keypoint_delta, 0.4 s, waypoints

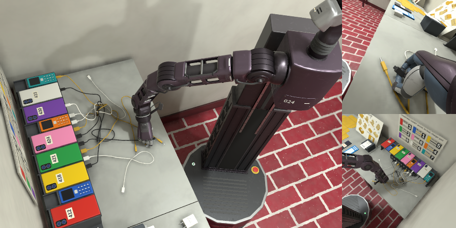R 96 1452 761, 25 97 1, 4 0 -100, 0, tips 15 33 88, 17 42 88, 6 37 58, -8 33 53, -18 33 48. Base. Camera 1450, 11 84 53, 99 -12 0

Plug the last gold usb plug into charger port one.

R483502500536487500537487500t501510496i502492496m500500497r500500497l500500497 B500500500
